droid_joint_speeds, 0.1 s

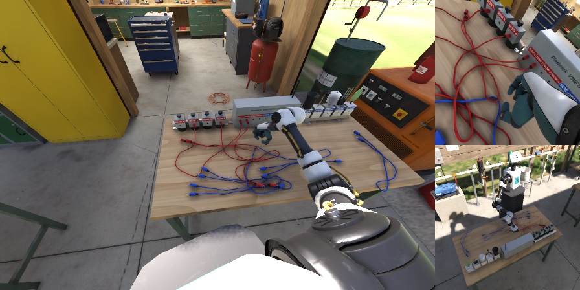R joints 18 44 87 58 -77 -12, 482 -446 48, -14 12 -98, 97 22 -11, 10, tips 17 30 107, 18 64 108, 6 44 71, -10 41 62, -21 39 58. Torso joints 395. Base. Head -22 48. Camera 70 -35 635, 61 -25 -75, -37 -93 0

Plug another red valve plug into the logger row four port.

[-0.03, 0.04, 0.05, 0.04, 0.00, 0.03, 0.89, 0.000, 0.000, 0.000, 0.000, 0.000, 0.000, 0.000, 0.000, 0.000, 0.000, 0.000, 0.000, 0.000, 0.000, 0.000, 0.000, 0.000, 0.000, 0.00, 0.00, 0.00]
